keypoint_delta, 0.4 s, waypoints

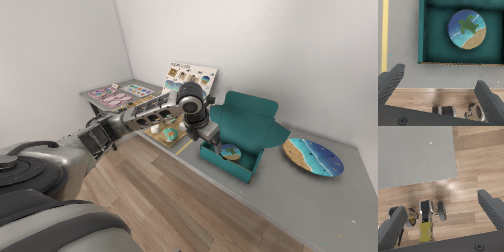R 417 182 0, 9 98 15, 83 0 -55, 104. L 62 321 336, 28 93 24, 66 -1 -75, 104. Base. Camera 449, 0 59 81, 100 0 0

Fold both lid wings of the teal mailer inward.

R498503507530497484468498535 L502496506471501529528497473
